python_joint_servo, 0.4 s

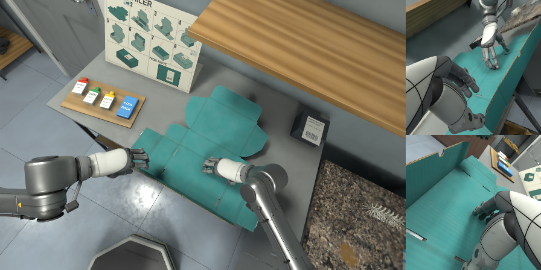R joints 44 55 -44 99 91 -64 -39, 634 -230 17, 2 1 -100, 20 98 2, 104, tips 9 -10 133, 25 113 135, 7 113 135, -11 113 132. L joints 31 41 -44 133 32 -60 28, 550 47 101, 23 -26 -94, -62 70 -35, 39, tips 14 -23 134, 25 -79 135, 6 -79 135, -11 -80 131. Torso joints 772. Base. Camera 452 -132 738, 41 2 -91, 31 -94 12
right.servo_j([0.768, 0.959, -0.761, 1.730, 1.594, -1.108, -0.683])
right.gripper.move(0.104)
right.move_thumb(0.009, -0.010, 0.133)
right.move_index(0.025, 0.113, 0.135)
right.move_middle(0.007, 0.113, 0.135)
right.move_ring(-0.011, 0.113, 0.132)
left.servo_j([0.537, 0.721, -0.764, 2.318, 0.550, -1.048, 0.485])
left.gripper.move(0.039)
left.move_thumb(0.014, -0.023, 0.134)
left.move_index(0.025, -0.079, 0.135)
left.move_middle(0.006, -0.079, 0.135)
left.move_ring(-0.011, -0.080, 0.131)
torso.move(0.772)
base.move(0.000, 0.000, 0.000)

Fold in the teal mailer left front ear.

right.servo_j([0.784, 0.944, -0.795, 1.713, 1.572, -1.138, -0.674])
right.move_middle(0.009, 0.111, 0.138)
right.move_ring(-0.011, 0.114, 0.131)
left.servo_j([0.382, 0.578, -0.798, 2.182, 0.273, -0.905, 0.481])
left.gripper.move(0.049)
left.move_thumb(0.013, -0.019, 0.134)
left.move_index(0.025, -0.083, 0.135)
left.move_middle(0.006, -0.083, 0.135)
left.move_ring(-0.011, -0.085, 0.131)
